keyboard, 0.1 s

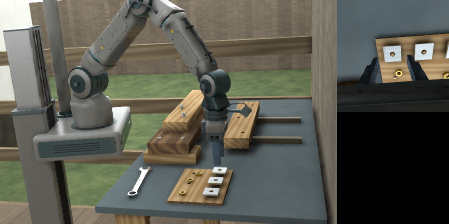R 110 488 1230, 0 100 1, -26 1 -97, 54. Base. Camera 553, -2 27 96, 100 8 0

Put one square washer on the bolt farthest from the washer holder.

> f4
